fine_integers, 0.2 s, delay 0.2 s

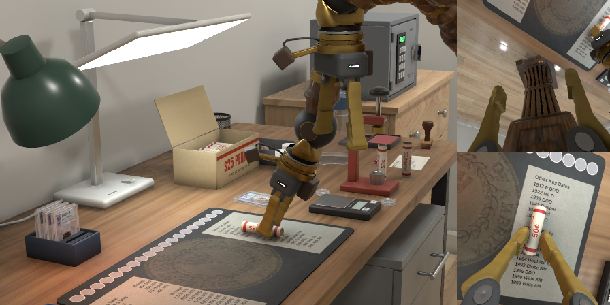R 448 -292 25, 29 -30 -91, -71 -70 0, 19. L 427 -52 244, 0 0 -100, 0 -100 0, 100. Camera 898 938 496, -28 -93 -25, -95 30 -2
44818,-29213,2535,26906,-11215,5878,1887,42735,-5227,24409,-31393,-13,13,10000

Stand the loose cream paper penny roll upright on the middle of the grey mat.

45325,-28998,6020,27467,-12636,4764,927,42719,-5227,24424,-31398,-16,-8,10000
